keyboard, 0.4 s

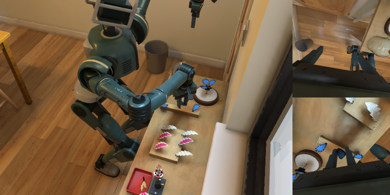R 179 995 920, 1 100 0, -91 1 -40, 25. L 286 836 1431, 0 100 0, -34 0 -94, 110. Base. Camera 1084, 0 72 70, 100 0 0

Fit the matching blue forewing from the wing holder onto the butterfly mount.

R> d11 r8 w8 x3
